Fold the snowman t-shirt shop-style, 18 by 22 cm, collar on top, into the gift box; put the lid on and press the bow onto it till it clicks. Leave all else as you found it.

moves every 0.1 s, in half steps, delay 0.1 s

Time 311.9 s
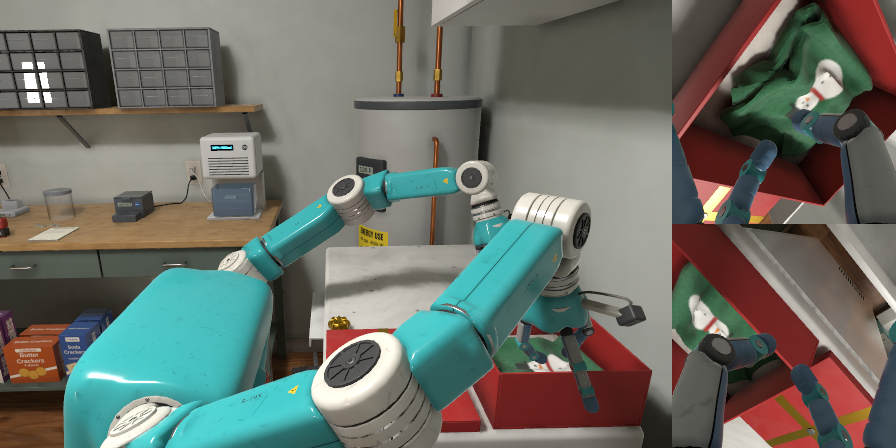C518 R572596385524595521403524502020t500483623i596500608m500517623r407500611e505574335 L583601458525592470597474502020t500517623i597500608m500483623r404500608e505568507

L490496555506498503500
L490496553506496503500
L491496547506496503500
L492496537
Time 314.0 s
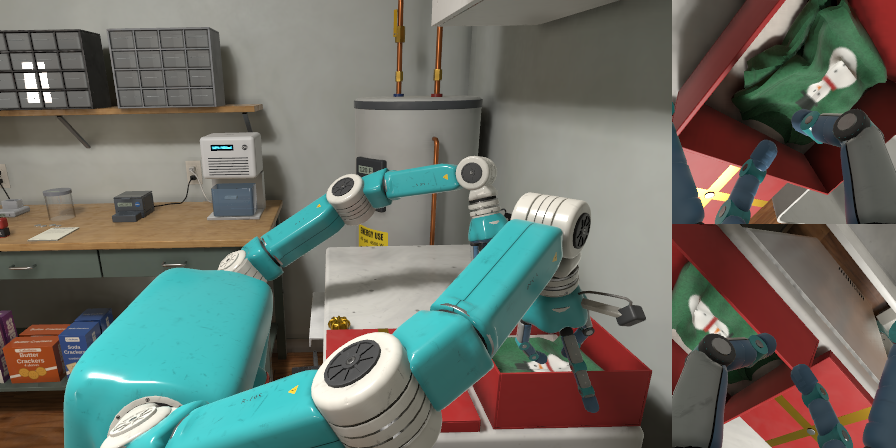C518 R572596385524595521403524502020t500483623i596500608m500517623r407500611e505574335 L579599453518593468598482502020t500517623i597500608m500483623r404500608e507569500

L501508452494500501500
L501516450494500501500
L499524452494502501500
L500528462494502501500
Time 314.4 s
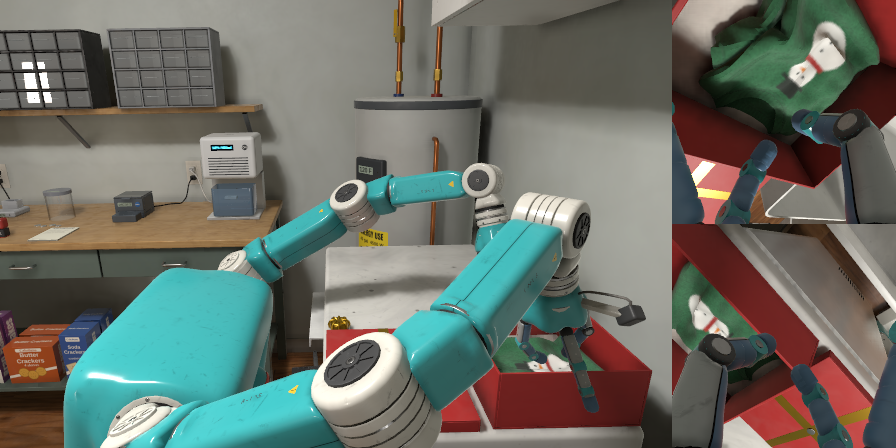C518 R572596385524595521403524502020t500483623i596500608m500517623r407500611e505574335 L579603442517592464599483502020t500517623i597500608m500483623r404500608e509572495

L501530472494500501500
L500532482496500502500
L499536490
L498542496498502502500e505510512
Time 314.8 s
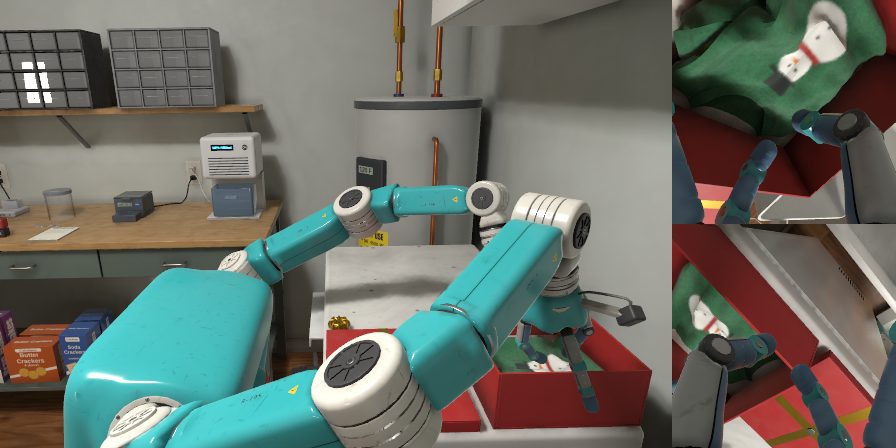C518 R572596385524595521403524502020t500483623i596500608m500517623r407500611e505574335 L579610436515591461599485502020t500517623i597500608m500483623r404500608e511575495

L498546498498502504500
L498548498498500504500
L500548498498500502500
L500542500
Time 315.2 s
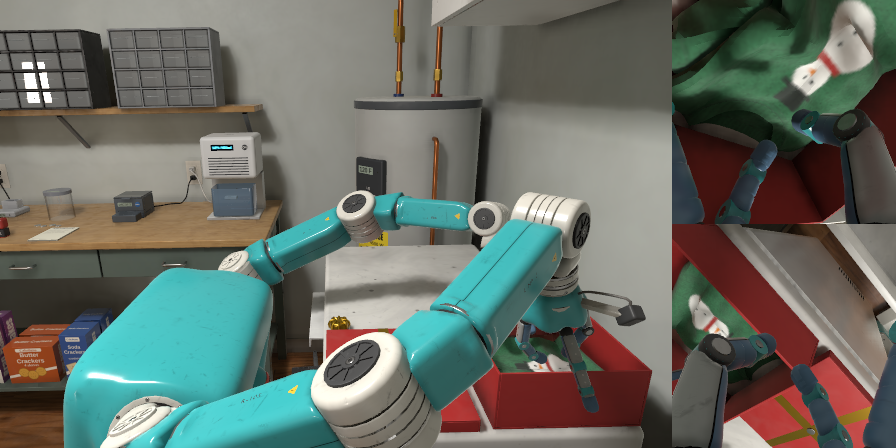C518 R572596385524595521403524502020t500483623i596500608m500517623r407500611e505574335 L579621436513591460599487502020t500517623i597500608m500483623r404500608e512579497

L498536500
L498528498
L498520498
L500510496
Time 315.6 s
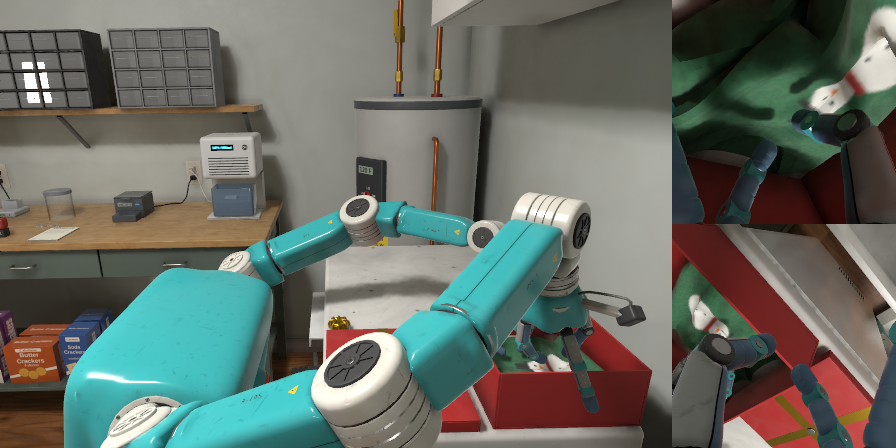C518 R572596385524595521403524502020t500483623i596500608m500517623r407500611e505574335 L579629435512591460599487502020t500517623i597500608m500483623r404500608e513581499

L499500494
L499496488
L498496486498500500500
L498496484
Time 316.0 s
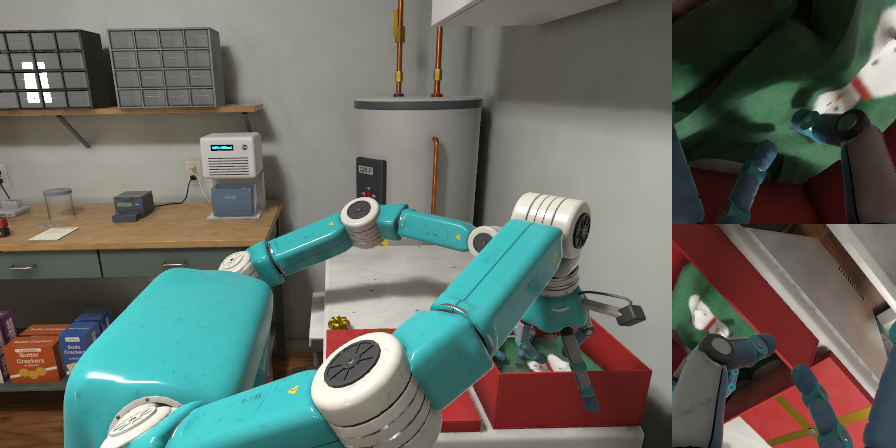C518 R572596385524595521403524502020t500483623i596500608m500517623r407500611e505574335 L579630434512591460599487502020t500517623i597500608m500483623r404500608e514582497

L496494484496500500500
L496492484i499500501
L498494486496500500500
L498494486496500498500
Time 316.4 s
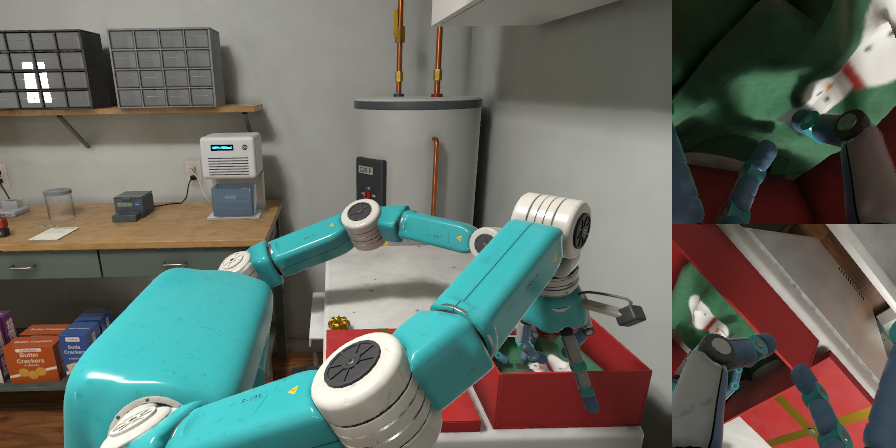C518 R572596385524595521403524502020t500483623i596500608m500517623r407500611e505574335 L579629430512590458599488502020t500517623i597500608m500483623r404500608e514582495

L498494486496500498500
L498494486
L498494484496500500500
L498494486
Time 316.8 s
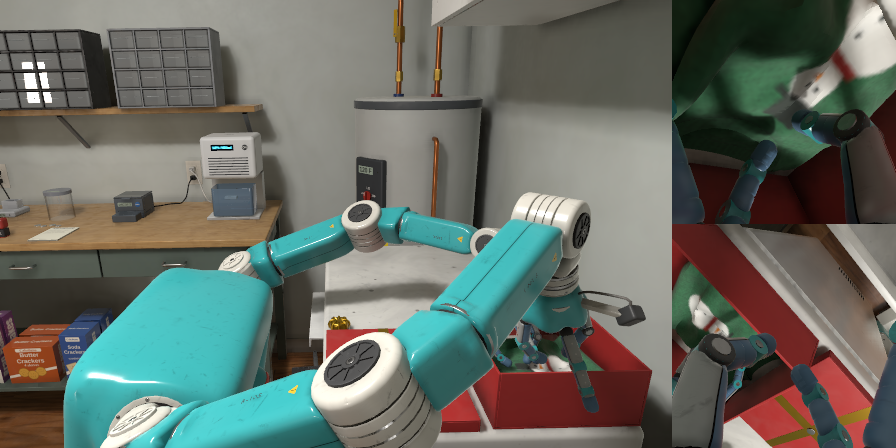C518 R572596385524595521403524502020t500483623i596500608m500517623r407500611e505574335 L579629427512589455599487502020t500517623i597500608m500483623r404500608e514583494

L499494488498500500500
L497496490498500500500
L497496494
hold
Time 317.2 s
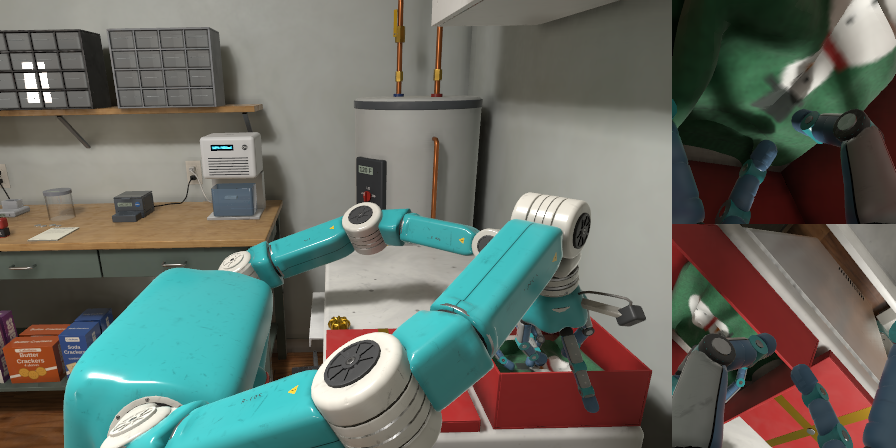C518 R572596385524595521403524502020t500483623i596500608m500517623r407500611e505574335 L579628425512588454599488502020t500517623i597500608m500483623r404500608e514583493

hold
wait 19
L499492508
L498484516
L498470522
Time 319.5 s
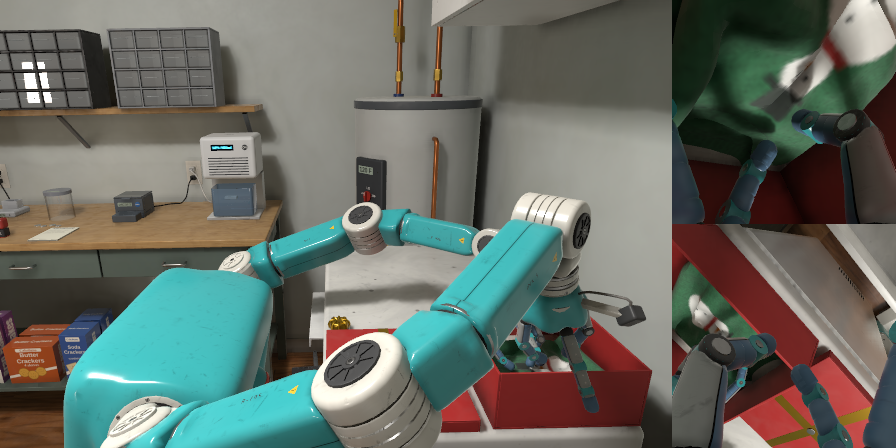C518 R572596385524595521403524502020t500483623i596500608m500517623r407500611e505574335 L579627426512588454599488503020t500517623i597500608m500483623r404500608e514583494

L499460524
L501454524500500498500
L502450522
L504446520504500498500
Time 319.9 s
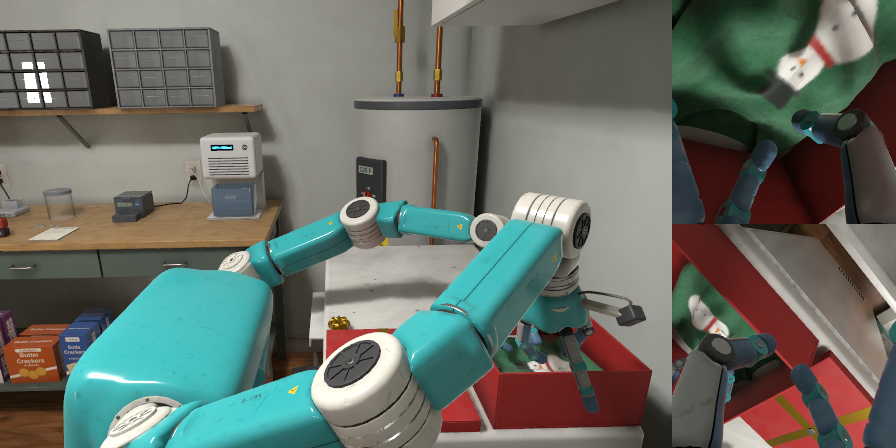C518 R572596385524595521403524502020t500483623i596500608m500517623r407500611e505574335 L580619431513588454599487503020t500517623i596500608m500483623r404500608e513579496

L502444516506500497500
L502444516506500497500
L504448518506500497500
L504456518506498497500
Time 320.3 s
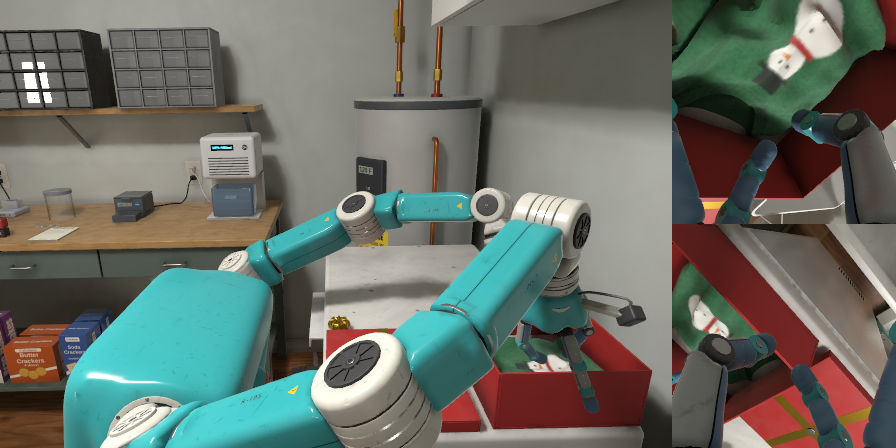C518 R572596385524595521403524502020t500483623i596500608m500517623r407500611e505574335 L581608435514589457599485502020t500517623i596500608m500483623r404500608e511576491

L502466518506498497500
L500478522506498497500
L499488526506498497500
L497492532506498497500
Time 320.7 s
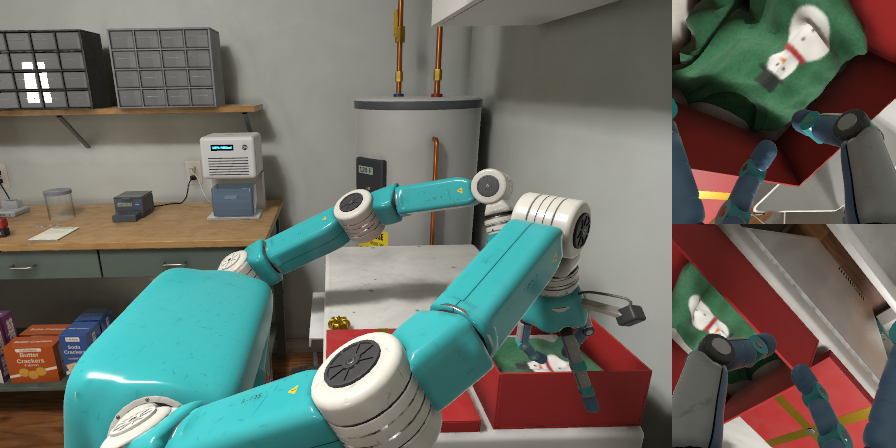C518 R572596385524595521403524502020t500483623i596500608m500517623r407500611e505574335 L582602439516591461599483503020t500517623i596500608m500483623r404500608e510574491

R498496502 L496492535506500497500
R497498510502498502500 L494492537506500497500
R498500520502498504500 L494492539506498497500
R499504532504500504500 L495492543508498497500
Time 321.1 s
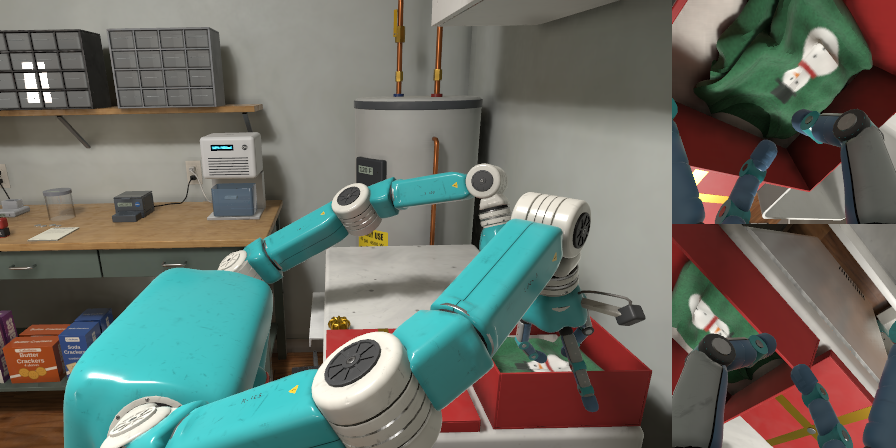C518 R572597386523595522403523501020t500483623i596500608m500517623r407500611e506575337 L581601447518592465598481503020t500517623i596500608m500483623r404500608e508571498

R500504540506500503500 L493494547508498499500
R501504542507498505500 L491494549506498499500e486484536
R503504542507498505500 L492496553506498497500
R501504544507498505500 L490494555506498497500
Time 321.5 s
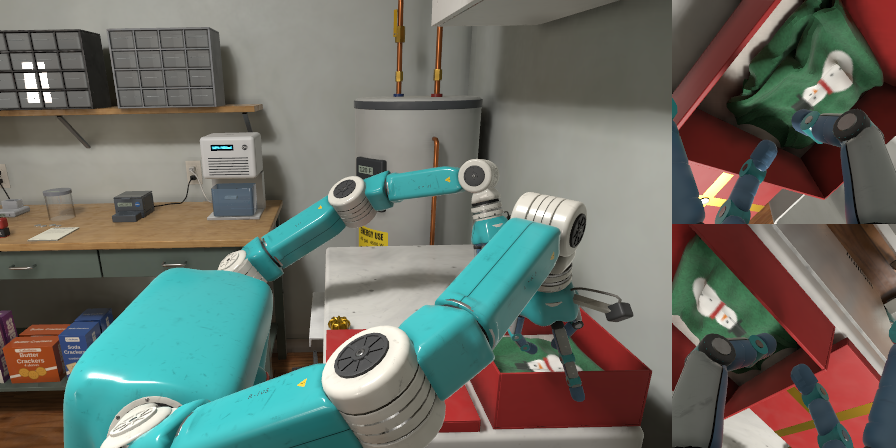C518 R572598395519595526402520502020t500483623i596500608m500517623r407500611e508576343 L580600458520593470598480503020t500517623i596500608m500483623r404500608e505568506

R501504544507498505500 L490496555506498497500
R503504546504498504500 L490496555506498497500
R503504548504498504500 L489496549506498497500
R503502550504498504500 L490496539
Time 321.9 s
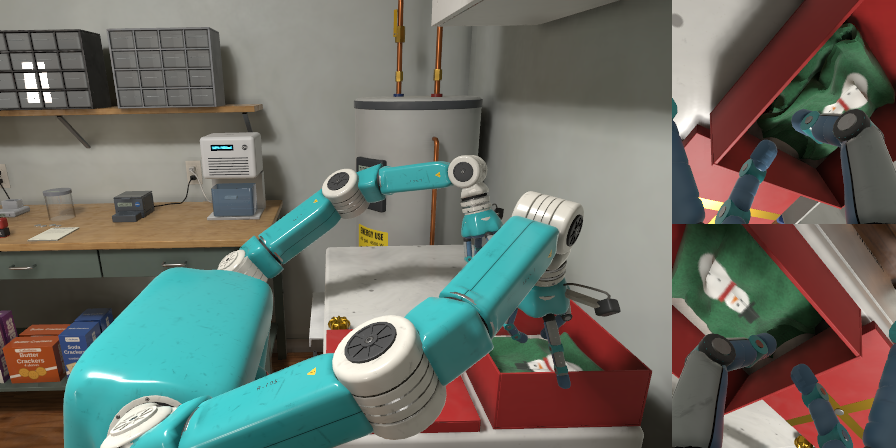C518 R573600405516594530401516501020t500483623i596500608m500517623r407500611e510578352 L578600470522594474597478504020t500517623i596500608m500483623r404500608e502566515

R504502552504498504500 L493496529504500500500
R503502550 L496496517
R503502546504500502500
R505502542504498504500
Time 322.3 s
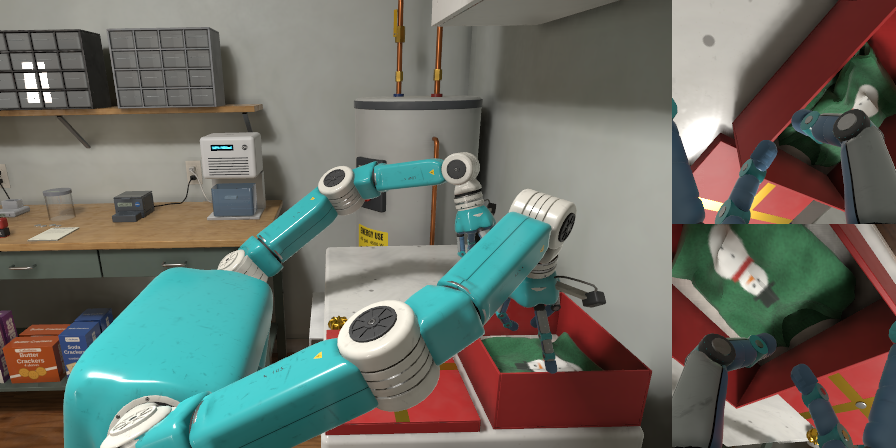C518 R574601416513594533401514500020t500483623i596500608m500517623r407500611e511579364 L577600475523594476597477503020t500517623i596500608m500483623r404500608e501566517

R504506536504498504500
R503510526504498504500
R503514514502498504500
R501526512502500504500
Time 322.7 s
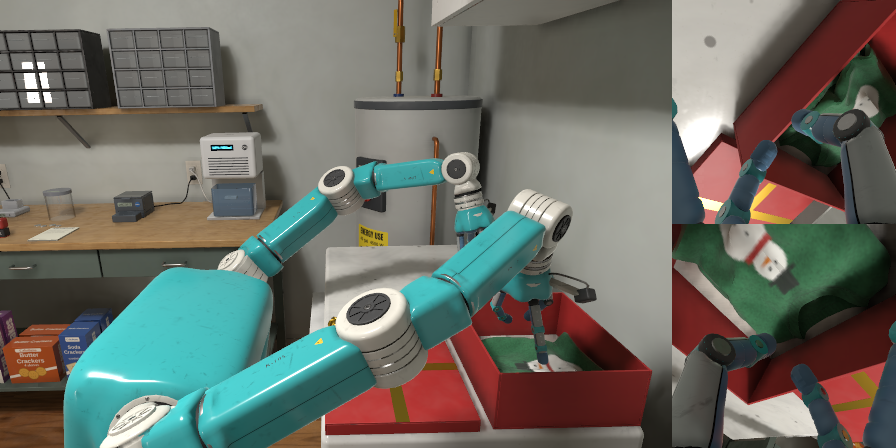C518 R575603423509593536401510499020t500483623i596500608m500517623r407500611e510581375 L577600475523594476597478503020t500517623i596500608m500483623r404500608e501566517

R501538512502500504500 L498498500
R502546504503498506500
R500546504
R498544504500500502500e511518469
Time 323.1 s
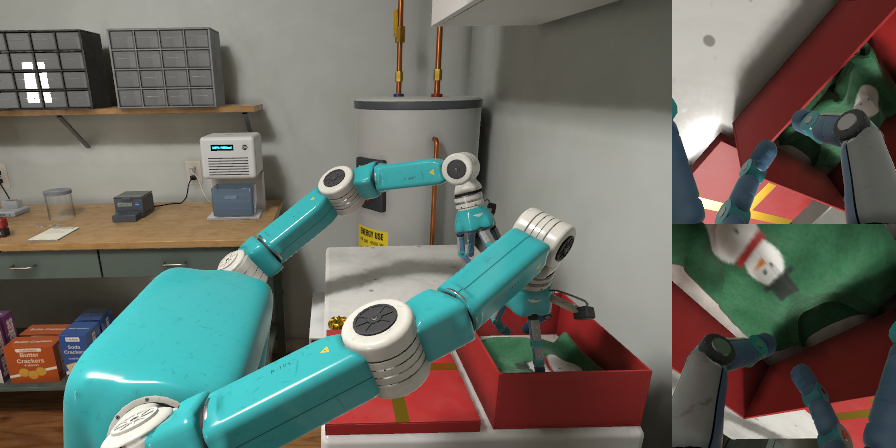C518 R576612425506593538400507498020t500483623i596500608m500517623r407500611e513587371 L577600475523594476597478503020t500517623i596500608m500483623r404500608e501566517

R498542498
R498540500
R498540500
R498538500
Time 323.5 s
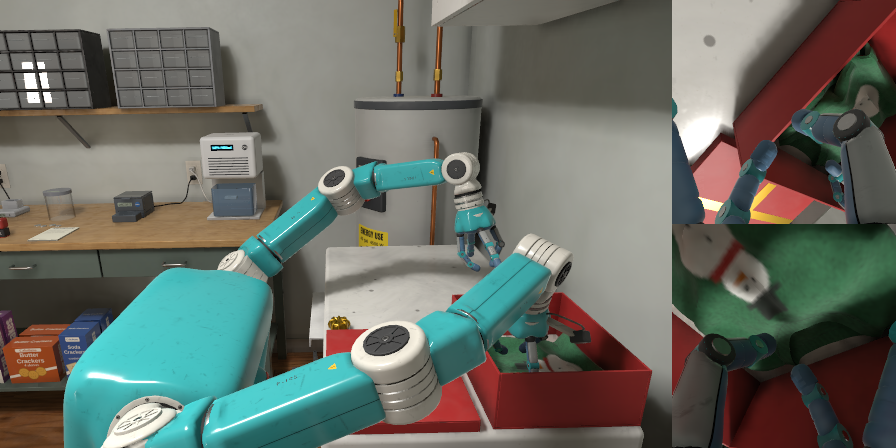C518 R576622425505593537400506499020t500483623i596500609m500517623r407500611e515590364 L577600475523594476597478503020t500517623i596500608m500483623r404500608e501566517

R498532500
R500524500
R498516500
R498506502
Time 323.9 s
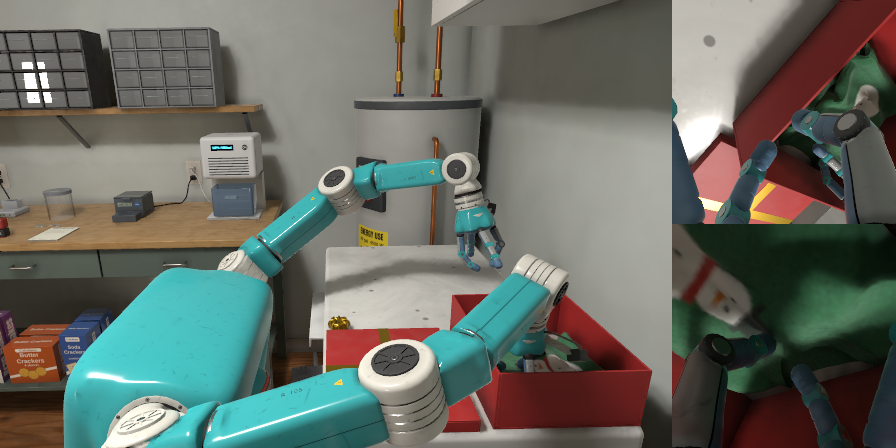C518 R576629425505593538400506499020t500483623i596500609m500517623r407500611e516594362 L577600475523594476597478503020t500517623i596500608m500483623r404500608e501566517

R499498506502500500500
hold
hold
hold
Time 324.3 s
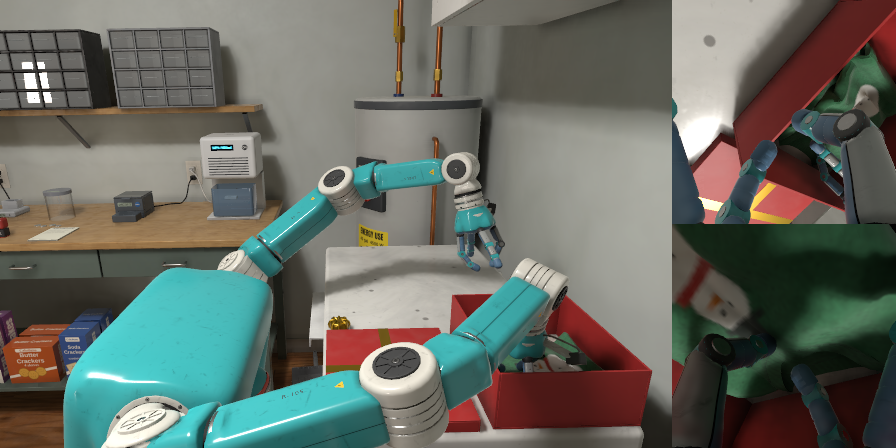C518 R576630426505592538400506499020t500483623i597500608m500517623r407500611e516594362 L577600475523594476597478503020t500517623i596500608m500483623r404500608e501566517

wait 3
Ri500500499
R498496504
R497496510502500500500
R498496514504500500500i500500501
R498494514504500500500
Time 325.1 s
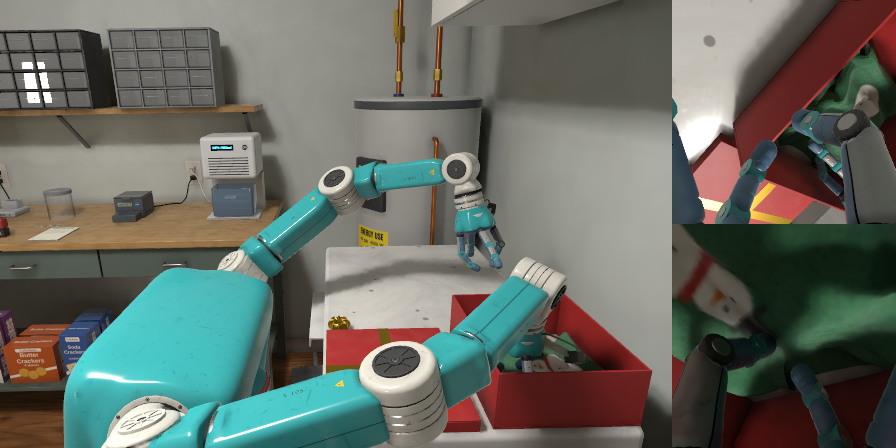C518 R576629428505592539400506499020t500483623i597500607m500517623r407500611e516594364 L577600475523594476597478503020t500517623i596500608m500483623r404500608e501566517

R498494514504500500500
R498494516504500500500
R498494514504500502500
R500494514504498500500
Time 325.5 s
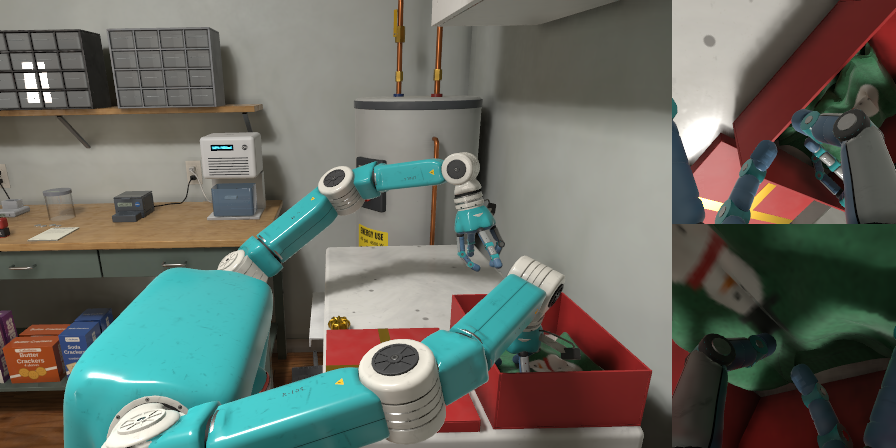C518 R575629431505591542400506499020t500483623i598500607m500517623r407500611e516594366 L577600475523594476597478503020t500517623i596500608m500483623r404500608e501566517

R499496512504500500500i498500502
R499496508
R498496504502500500500
Ri497500503
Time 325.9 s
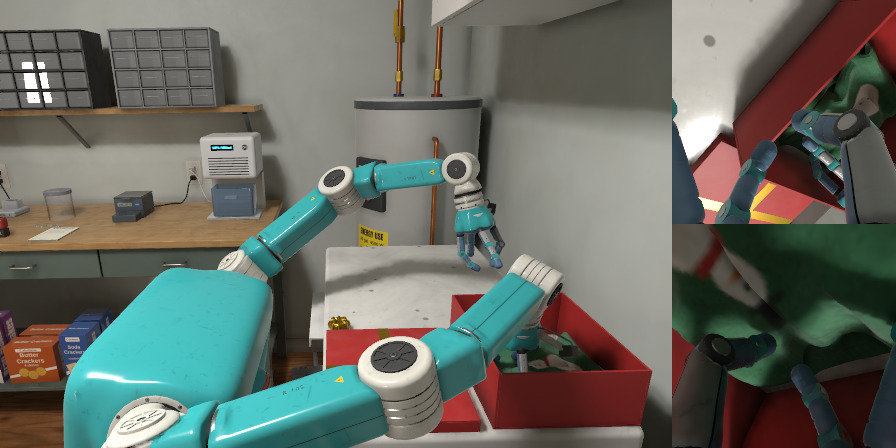C518 R576628433505590544400506499020t500483623i597500607m500517623r407500611e516595367 L577600475523594476597478503020t500517623i596500608m500483623r404500608e501566517

hold
R498498500
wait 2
Ri497500502
hold
R498494498i498500501
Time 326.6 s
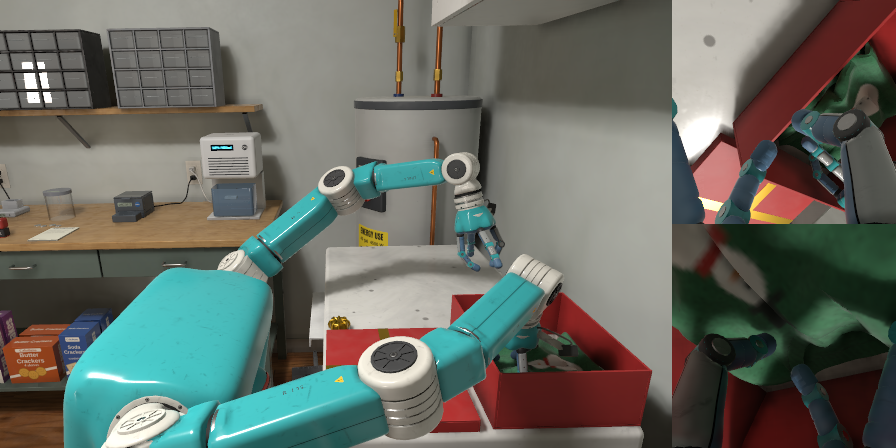C518 R576628433505590544400506499020t500483623i596500609m500517623r407500611e516595367 L577600475523594476597478503020t500517623i596500608m500483623r404500608e501566517

R499490490
R498480482
R498468480
R498458482i502500499
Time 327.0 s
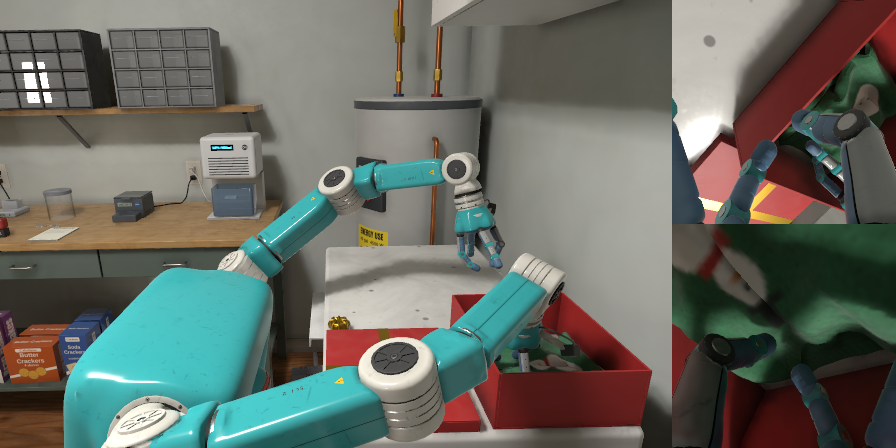C518 R576626430505590544400506499020t500483623i594500609m500517623r407500611e516593365 L577600475523594476597478503020t500517623i596500608m500483623r404500608e501566517

R498454484
R498450486498500498500
R497446488496500496500
R495444490496500496500
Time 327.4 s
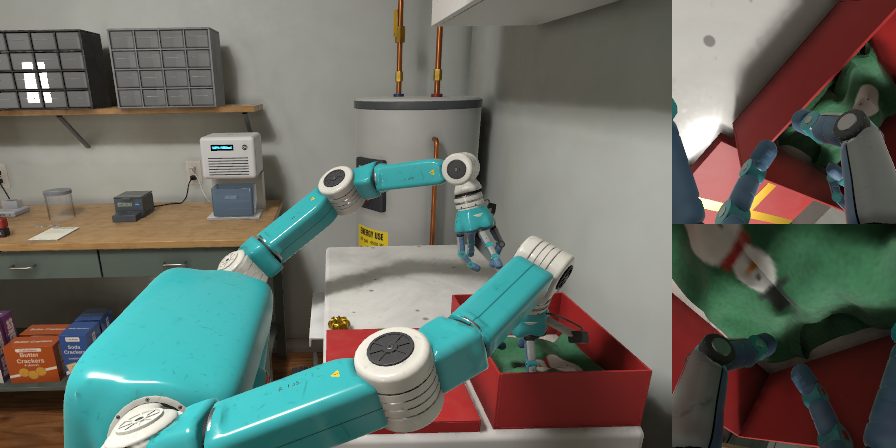C518 R576616427506590543400507499020t500483623i597500608m500517623r407500611e514588367 L577600475523594476597478503020t500517623i596500608m500483623r404500608e501566517

R495444488496502496500
R497448488494502497500
R497456488494500497500
R495468488496500496500
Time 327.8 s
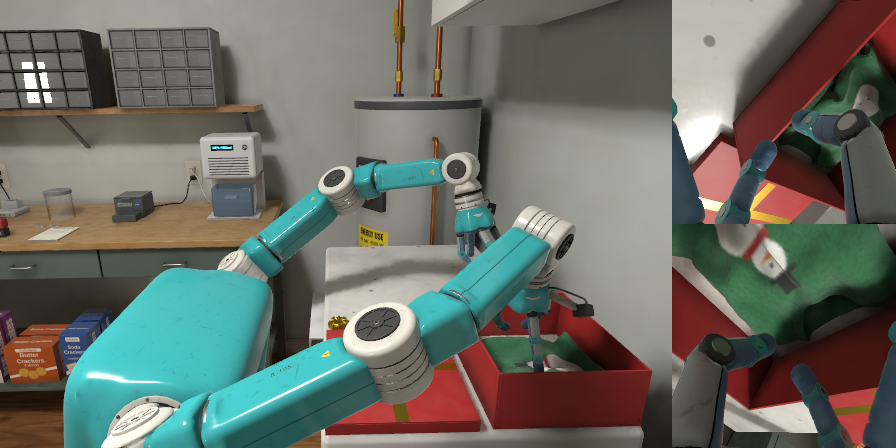C518 R575605424508592539400509499020t500483623i597500608m500517623r407500611e511582373 L577600475523594476597478503020t500517623i596500608m500483623r404500608e501566517

R496480482496502496500
R496488478496502496500
R494492479494502497500e501488468
R493494473494502499500e498488466
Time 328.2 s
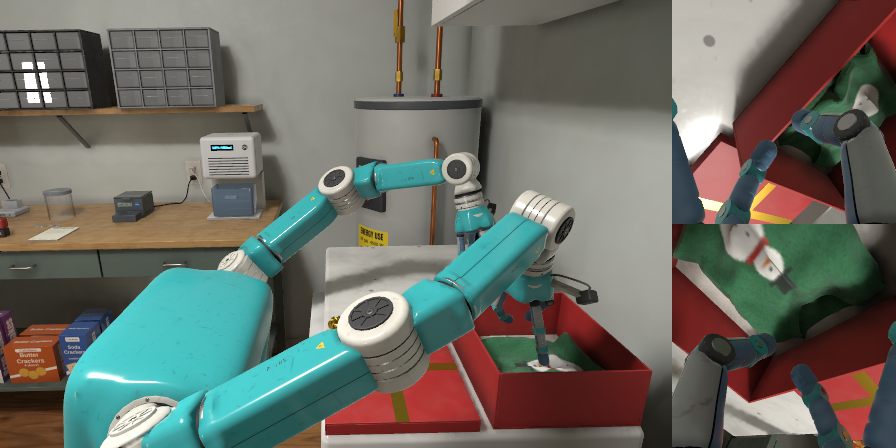C518 R575602421511593536401512500020t500483623i597500608m500517623r407500611e511580367 L577600475523594476597478503020t500517623i596500608m500483623r404500608e501566517

R493494469496500498500
R494494466496500498500
R494496462494502499500
R492496461494502497500
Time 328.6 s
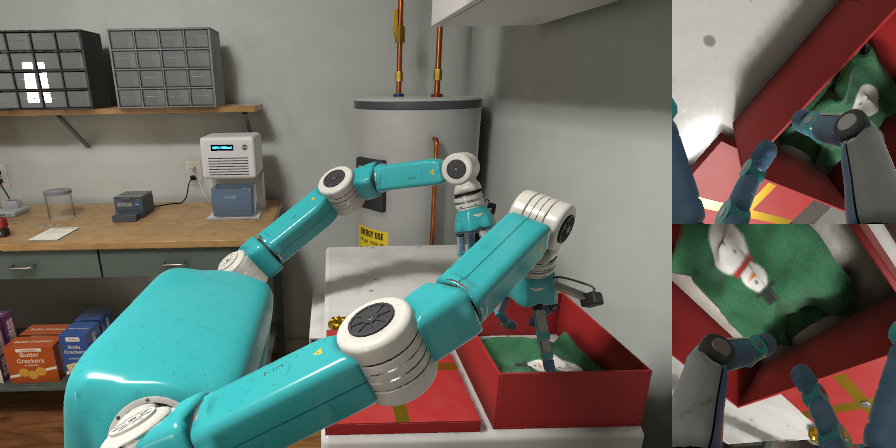C518 R574601413512594532401513500020t500483623i597500608m500517623r407500611e511578359 L577600475523594476597478503020t500517623i596500608m500483623r404500608e501566517

R489496457
R489494453496502498500
R491494451494502499500
R490496449494500499500
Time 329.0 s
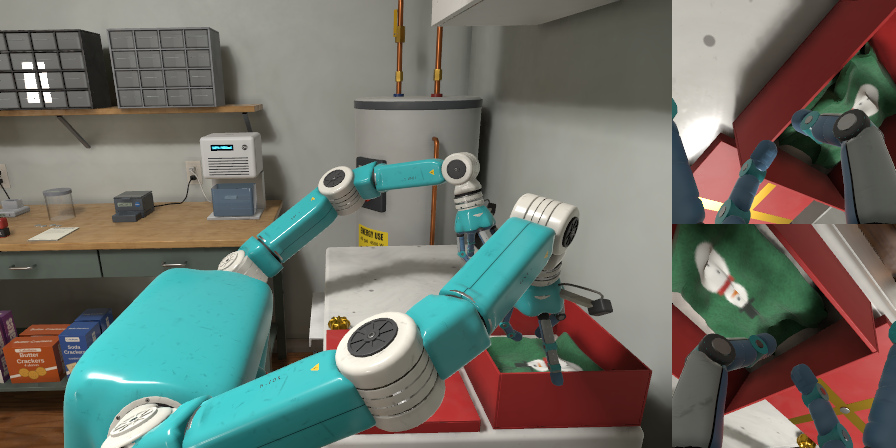C518 R572601404514595528401515501020t500483623i597500608m500517623r407500611e510578348 L577600475523594476597478503020t500517623i596500608m500483623r404500608e501566517

R488496445496500498500e488494449
R488496445496502496500
R488496447496502496500
R491498455496500498500
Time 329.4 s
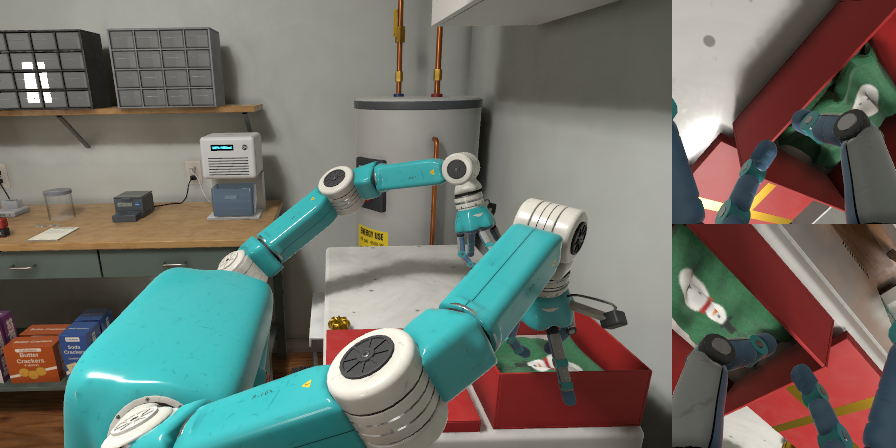C518 R570601392517595525401517501020t500483623i597500608m500517623r407500611e507577337 L577600475523594476597478503020t500517623i596500608m500483623r404500608e501566517

R492498465496500500500
R494496479
R495496490
hold
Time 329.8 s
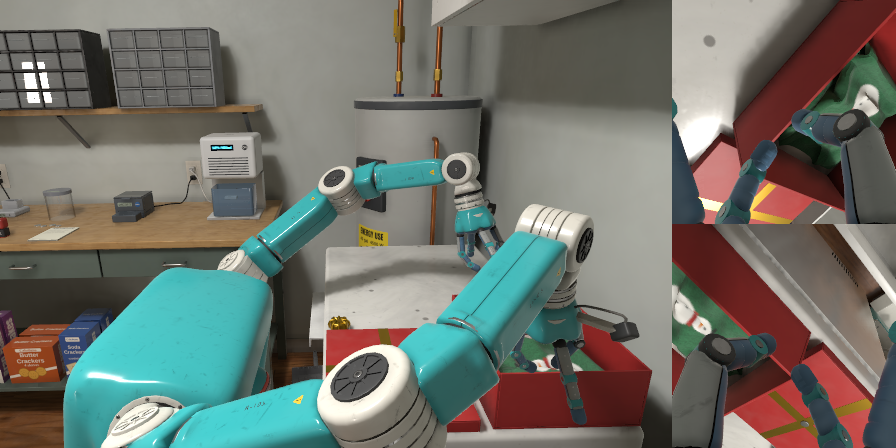C518 R569601385517596523401517501020t500483623i597500608m500517623r407500611e506577334 L577600475523594476597478503020t500517623i596500608m500483623r404500608e501566517

hold
hold
R500498500
L498498500
Re498490496 Le498492500
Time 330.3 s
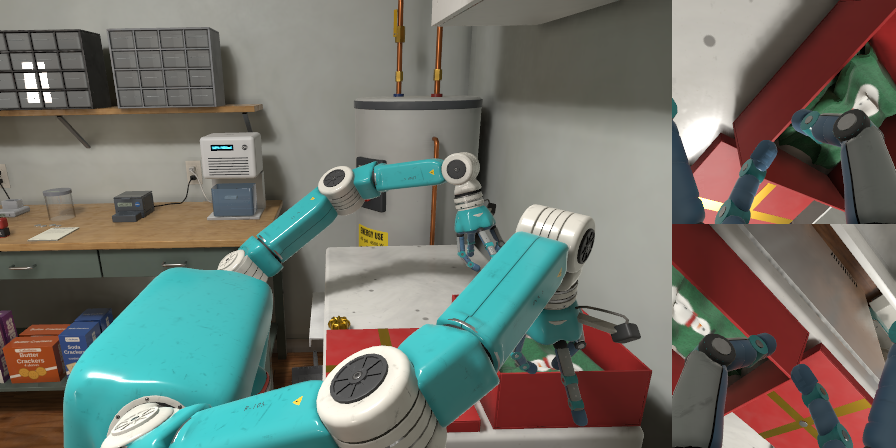C518 R569601385517596523401517501020t500483623i597500608m500517623r407500611e506577334 L577600475523594476597478503020t500517623i596500608m500483623r404500608e501566517

R498498500e495486494 Le498486502
Re497484492 L498498498e498482504
Re499486492 Le501482506
Re497482490 Le499478506
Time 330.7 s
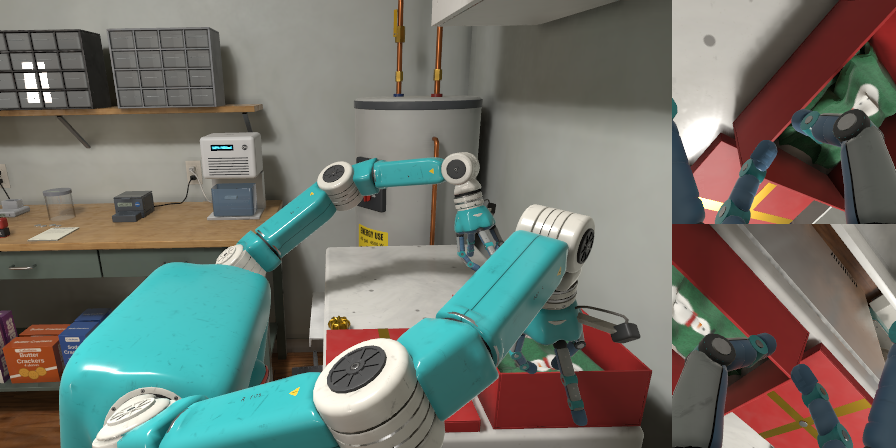C518 R569601385517596523401517501020t500483623i597500608m500517623r407500611e505574332 L577600475523594476597478503020t500517623i596500608m500483623r404500608e500562518

R498500500e497480490 Le499476506
Re497478490 Le499474506
Re497478492 Le501474506
Re497476492 Le500474504
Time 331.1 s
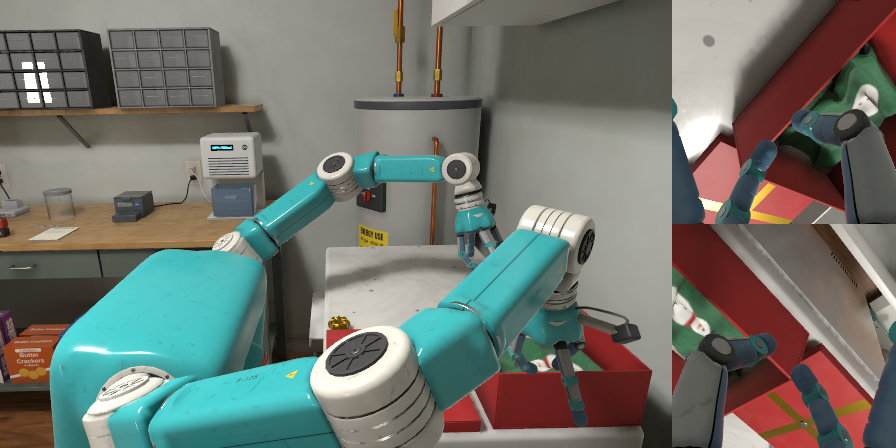C518 R569601385517596523401517501020t500483623i597500608m500517623r407500611e505569331 L577600475523594476597478503020t500517623i596500608m500483623r404500608e500557519

Re497478494 Le500474504
Re497478494 Le500474504
Re497478494 Le500474504
R498496500e497478494 L500496500e502474502
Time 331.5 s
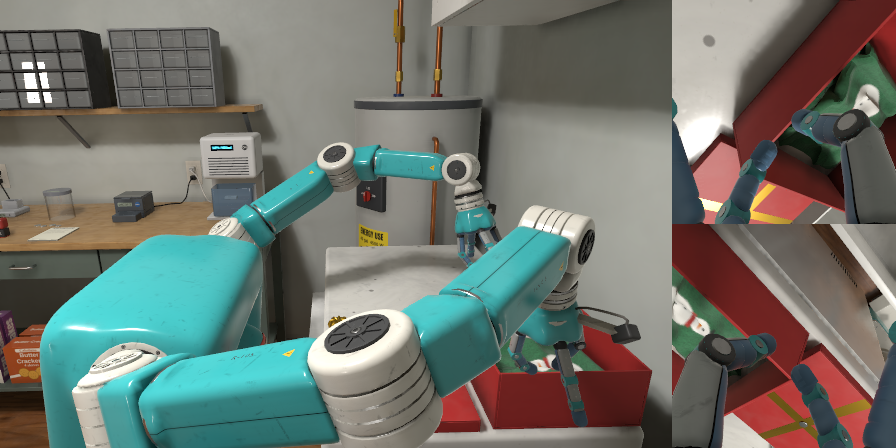C518 R569601385517596523401517501020t500483623i597500608m500517623r407500611e504564329 L577601475523594476597478503020t500517623i596500608m500483623r404500608e500551520

R498496500e498478496 Le502474502
Re498480496 Le502478502
R498496500e500484496 L498496500e500482502
Re500486498 Le500486502
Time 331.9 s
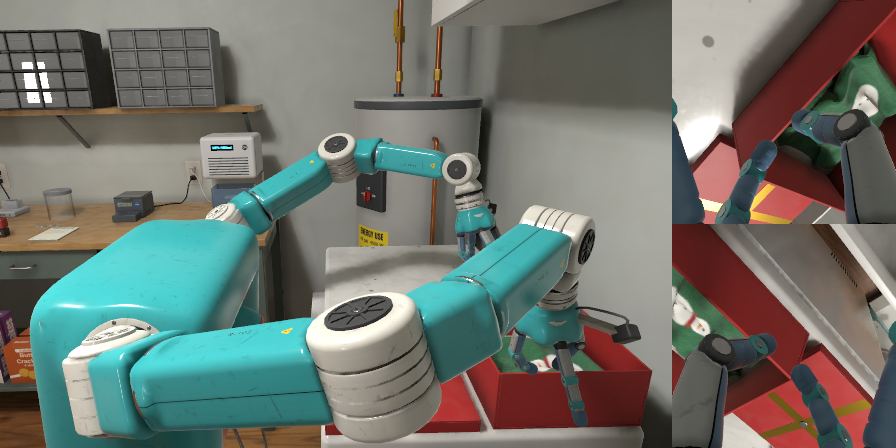C518 R569601385517596523401517501020t500483623i597500608m500517623r407500611e504559328 L577601475522595476597478503020t500517623i596500608m500483623r404500608e500546520

L498494500
Re500494498 Le500494500
hold
R498494500500500498500
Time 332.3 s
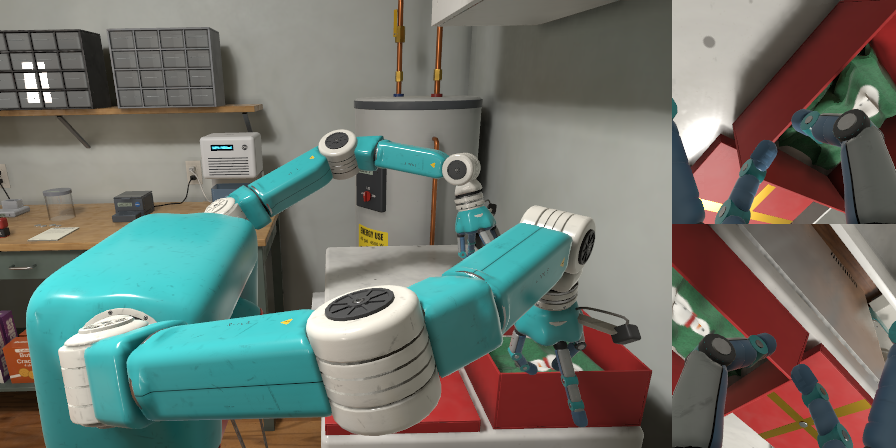C518 R569601385517596523401517501020t500483623i597500608m500517623r407500611e504558328 L578600475523594476597478503020t500517623i596500608m500483623r404500608e501544520

hold
hold
Lt500506500i498500501m500493500r498500498
Lt500523500i489500508m500487500
Lt500524500i482500512m500477504
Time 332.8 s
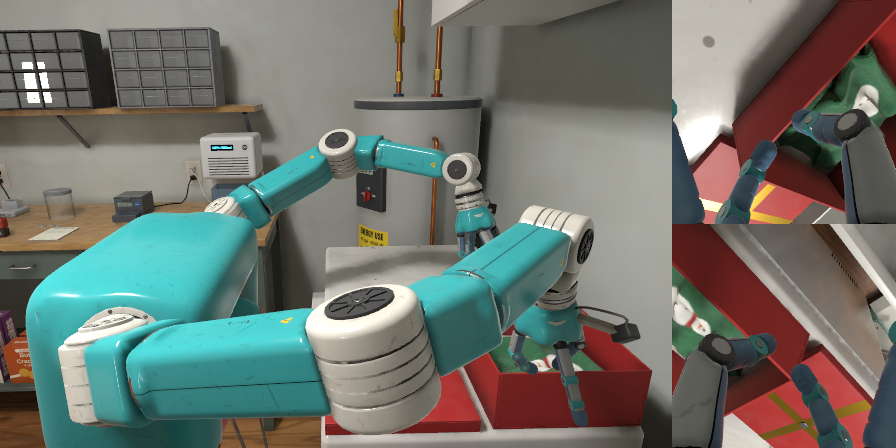C518 R569601385517596523402517501020t500483623i597500608m500517623r407500611e503558328 L577600475523594476597478503027t500520623i595500610m500480623r403500608e501544520

Lt500518500i478500512m500477504
Li477500511m500476502
Li482500507m500476499
Li485500504m500476497
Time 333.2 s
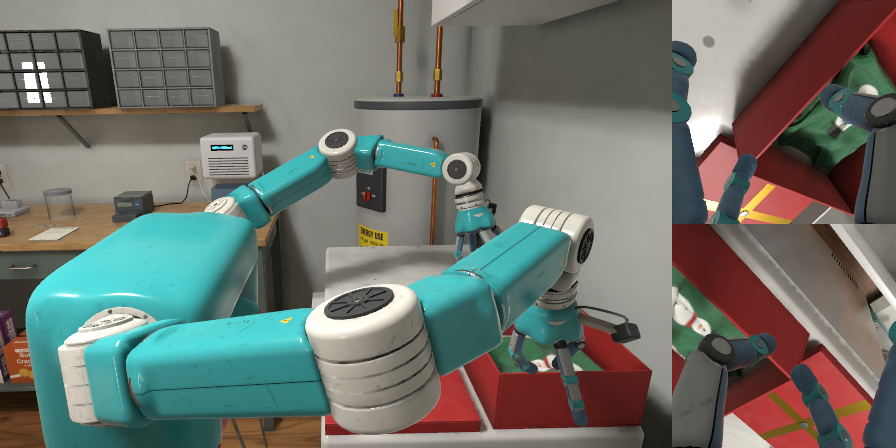C518 R569601385517596523402517501020t500483623i597500608m500517623r407500611e503558328 L577600475523594476597478503075t500542624i570500624m500454627r402500606e501544520

Lm500476494
L498496500i492500500m500477492
Li493500500m500477490
Li493500499m500478488
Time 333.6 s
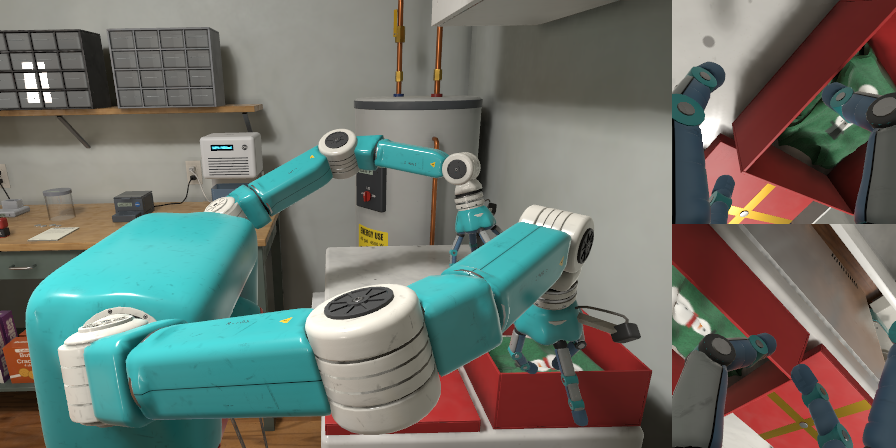C518 R569601385517596523402517501020t500483623i597500608m500517623r407500611e503558328 L577600475523594476597478503105t500543624i557500626m500425621r402500606e501544520

Li493500499m500482488
Rt500490500i497500502m500510500r494500494 Li493500498m500488490
Rt500476501i488500509m500514501 Li493500498m500493494
Rt500473501i485500510m500523505 Lt500499499i494500498
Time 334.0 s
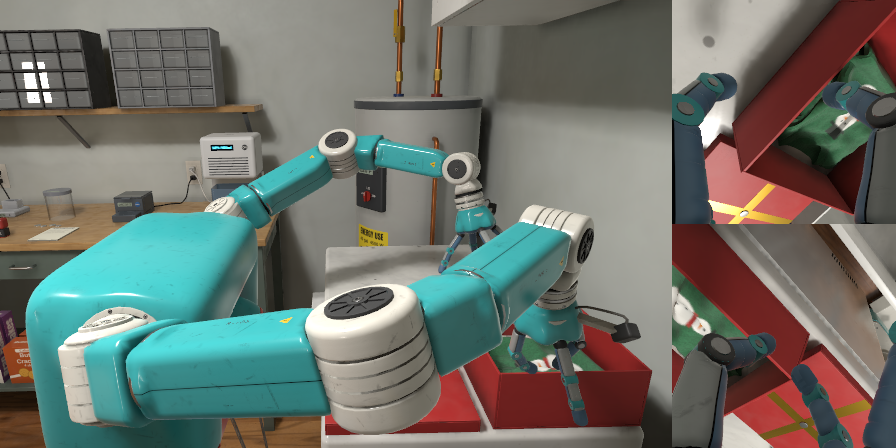C518 R569601385517596523402517501029t500478624i594500610m500521623r406500610e503558328 L577600475523594476597478503125t500543624i548500625m500404608r402500606e501544520

Rt500474499i482500511m500523503r495500495 Lt500498499
Ri485500508m500524501
Ri488500505m500524498
Ri491500503m500524496
